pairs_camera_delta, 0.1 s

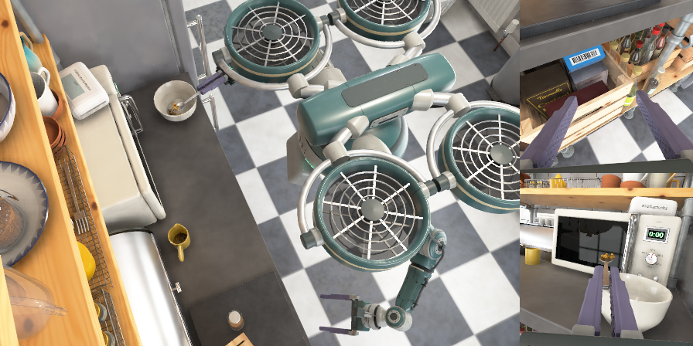R -190 -276 1477, -69 57 -45, -71 -67 24, 8. L 194 419 1342, -78 12 61, 8 -96 28, 80. Camera 2260, 1 -41 -91

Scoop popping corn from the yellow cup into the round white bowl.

R: position x=-7 y=-41 z=+22 rotation rx=+0.8 ry=+2.5 rz=+3.1 grip=-8 | L: position x=+0 y=+0 z=+0 rotation rx=+0.0 ry=+0.0 rz=+0.0
